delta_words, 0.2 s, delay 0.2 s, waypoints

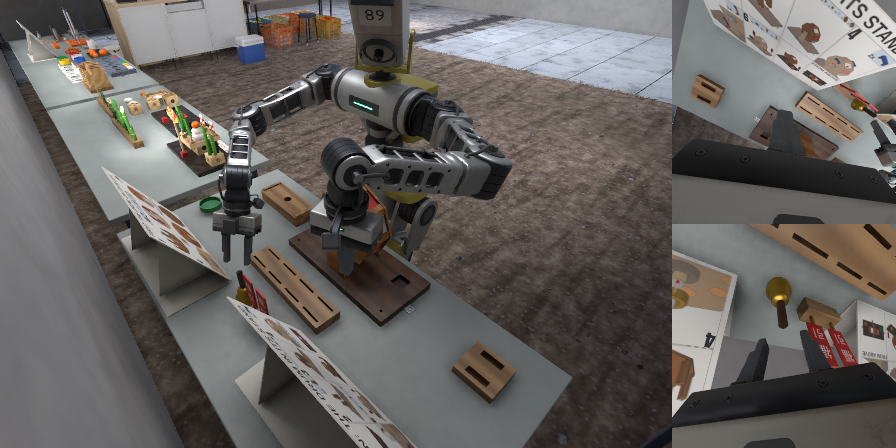R -264 651 664, -9 91 -41, 98 0 -22, 45. L 12 468 455, 0 100 1, -87 0 48, 0. Base. Camera 800, -1 63 78, 100 1 0

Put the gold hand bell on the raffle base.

R down 4 near 1 tipaway 0 L right 0 open 1 B500500500
